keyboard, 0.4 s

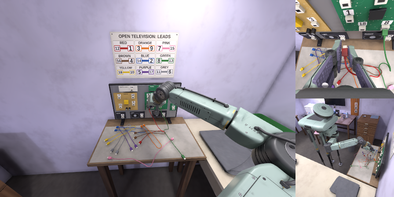R 12 347 563, -28 73 63, 96 24 16, 13. Base. Head -3 27. Camera 566, 0 45 89, 100 0 0

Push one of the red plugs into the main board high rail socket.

> d1 w32 e4 x13
